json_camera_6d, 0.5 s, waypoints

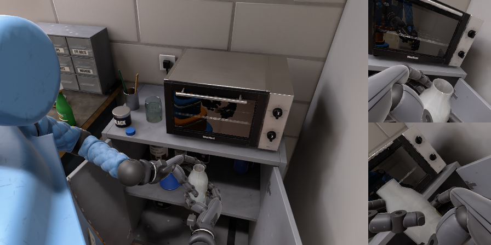R 42 221 815, -46 -37 81, 88 -27 38, 55, tips 17 11 123, 27 81 124, 6 83 124, -16 82 121. L 41 175 788, 78 58 22, -20 58 -79, 86, tips 16 7 124, 28 -96 125, 6 -96 125, -17 -96 121. Camera 1574, 0 -80 -60
{"right": {"position": [0.042, 0.221, 0.815], "rotation": [-0.079, -0.890, -0.449, 0.884, -0.271, 0.381], "gripper": 0.055, "thumb": [0.017, 0.011, 0.123], "index": [0.027, 0.081, 0.124], "middle": [0.006, 0.083, 0.124], "ring": [-0.016, 0.082, 0.121]}, "left": {"position": [0.041, 0.175, 0.788], "rotation": [0.586, -0.575, -0.571, -0.203, 0.578, -0.790], "gripper": 0.086, "thumb": [0.016, 0.007, 0.124], "index": [0.028, -0.096, 0.125], "middle": [0.006, -0.096, 0.125], "ring": [-0.017, -0.096, 0.121]}}

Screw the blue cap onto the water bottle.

{"right": {"position": [0.042, 0.220, 0.814], "rotation": [-0.091, -0.886, -0.455, 0.880, -0.285, 0.380], "gripper": 0.040, "thumb": [0.019, 0.039, 0.118], "index": [0.026, 0.067, 0.122], "middle": [0.006, 0.075, 0.123], "ring": [-0.015, 0.079, 0.121]}, "left": {"position": [0.030, 0.168, 0.787], "rotation": [0.586, -0.574, -0.571, -0.203, 0.579, -0.790], "gripper": 0.084, "thumb": [0.017, 0.004, 0.124], "index": [0.029, -0.097, 0.125], "middle": [0.006, -0.097, 0.124], "ring": [-0.017, -0.097, 0.121]}}
